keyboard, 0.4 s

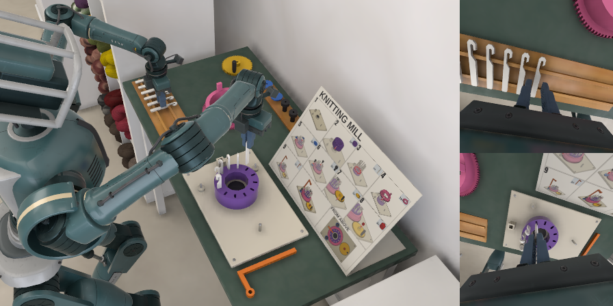R 47 967 906, 0 100 0, 82 0 -57, 4. L -233 1097 1220, 0 100 0, 43 0 -90, 20. Base. Camera 1143, 0 74 67, 100 0 0

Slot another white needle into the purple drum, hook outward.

R> f15 x4 L> f1
